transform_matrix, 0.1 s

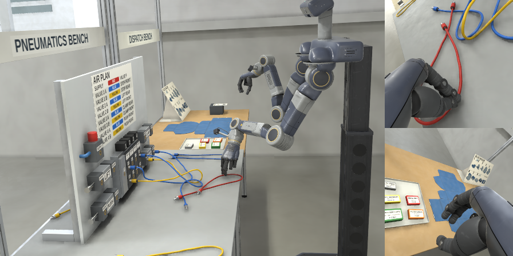R 412 -459 1151, 16 -13 -98, 77 -60 21, 27, tips 15 26 124, 24 68 126, 6 68 125, -10 40 66, -21 39 59. L 494 106 856, 15 1 -99, -19 -98 -4, 0, tips 15 -43 125, 25 -45 124, 9 -52 126, -10 -43 56, -22 -42 51. Base. Camera 324 2021 1557, 16 -96 -24, -99 -15 -5
right matrix: 0.617 0.770 0.163 0.412 0.787 -0.604 -0.129 -0.459 -0.001 0.208 -0.978 1.151; gripper: 0.027; thumb: 0.015 0.026 0.124; index: 0.024 0.068 0.126; middle: 0.006 0.068 0.125; ring: -0.010 0.040 0.066; little: -0.021 0.039 0.059
left matrix: 0.971 -0.187 0.146 0.494 -0.191 -0.981 0.013 0.106 0.140 -0.040 -0.989 0.856; gripper: 0.000; thumb: 0.015 -0.043 0.125; index: 0.025 -0.045 0.124; middle: 0.009 -0.052 0.126; ring: -0.010 -0.043 0.056; little: -0.022 -0.042 0.051
base: 0.000 0.000 0.000

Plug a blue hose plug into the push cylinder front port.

right matrix: 0.617 0.770 0.163 0.412 0.787 -0.604 -0.128 -0.459 0.000 0.207 -0.978 1.151
left matrix: 0.973 -0.178 0.145 0.494 -0.180 -0.984 0.002 0.054 0.143 -0.028 -0.989 0.855; thumb: 0.018 -0.071 0.112; index: 0.020 -0.036 0.120; middle: 0.005 -0.038 0.119; little: -0.021 -0.042 0.051
